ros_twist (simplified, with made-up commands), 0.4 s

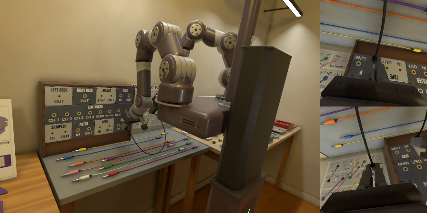R 411 -19 209, 64 1 -77, -1 100 0, 12. L 430 144 125, 64 -1 -76, 1 100 0, 12. Base. Camera -372 647 456, 72 -66 -21, -65 -75 12

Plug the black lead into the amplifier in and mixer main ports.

right_twist: {linear: {x: 0.000, y: 0.001, z: -0.001}, angular: {x: 0.00, y: 0.00, z: 0.00}}
right_gripper: {position: 0.000}
left_twist: {linear: {x: 0.035, y: 0.006, z: -0.001}, angular: {x: 0.00, y: 0.00, z: 0.03}}
left_gripper: {position: 0.000}
cmd_vel: {linear: {x: 0.000, y: 0.000}, angular: {z: 0.000}}
